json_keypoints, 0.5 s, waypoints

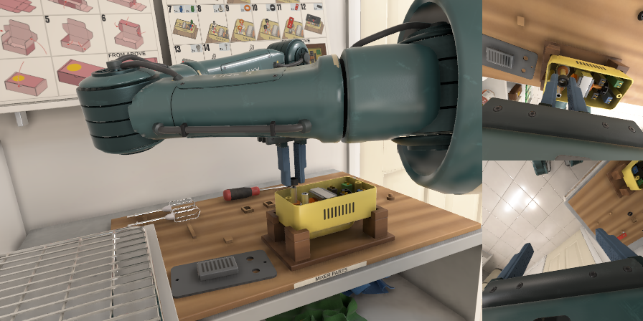R 416 -27 1236, 0 0 -100, 0 100 0, 110. L 314 367 1025, 0 0 -100, 49 -87 0, 18. Base. Camera -270 352 1213, 95 18 -25, 16 -98 -9
{"right": {"points": [415.6, -26.9, 1356.2, 415.6, -91.8, 1236.1, 415.6, 38.2, 1236.3]}, "left": {"points": [313.7, 367.9, 1145.2, 323.1, 350.9, 1025.3, 304.5, 383.8, 1025.1]}, "base": [0.0, 0.0, 0.000]}

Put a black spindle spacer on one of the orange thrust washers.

{"left": {"points": [313.8, 367.7, 1136.8, 319.0, 358.3, 1016.8, 308.9, 376.1, 1016.7]}, "base": [0.1, 0.0, 0.000]}
